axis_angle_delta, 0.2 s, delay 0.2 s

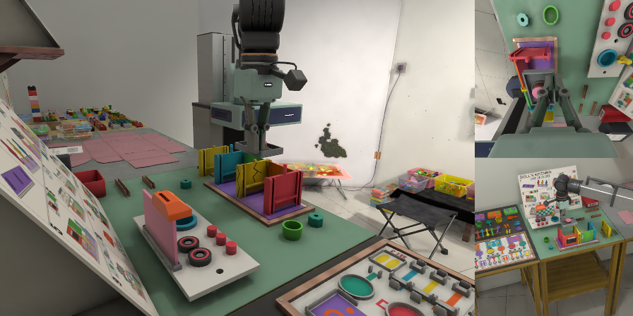R 655 -442 143, -1 0 -100, 1 -100 0, 2. Camera 1064 -766 269, -79 54 -28, 56 83 1

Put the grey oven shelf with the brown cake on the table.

position: 0.5 -7.1 -2.7; rotation: 0.05 -0.99 -0.09 0.5; gripper: 0.0
